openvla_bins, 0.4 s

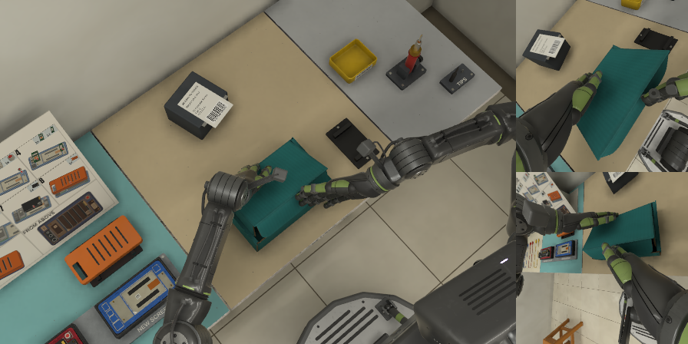R 135 108 1218, -48 88 3, -52 -31 80, 27, tips 55 104 74, 27 143 98, 3 149 106, -18 145 98, -40 122 85. L 9 75 1328, 35 61 71, 14 72 -68, 30, tips 55 -104 74, 27 -144 96, 4 -154 101, -18 -143 100, -40 -122 85. Base. Camera 1360, -2 -36 -93

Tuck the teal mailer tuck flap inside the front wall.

122 126 146 128 128 128 82 128 128 128 128 128 128 130 130 125 128 128 128 128 128 128 126 137 143 165 110 142 78 128 128 128 128 129 129 129 128 129 128 128 128 128 128 128 128 128 128
